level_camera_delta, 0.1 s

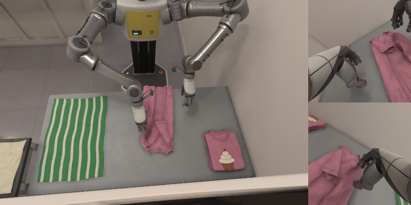R -24 946 339, 15 99 1, 8 0 -100, 52, tips 13 17 134, 25 84 136, 6 85 135, -12 85 131. L 209 920 487, -6 99 -8, -17 7 98, 59, tips 12 -13 134, 24 -89 135, 6 -89 135, -11 -89 131. Base. Camera 1844, 3 89 45, 100 -3 0

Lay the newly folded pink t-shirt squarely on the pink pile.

R500498502500500500499t501501500r500500500 L500499502500500500501t500501500i500500500m500500500r500500500 B510500500
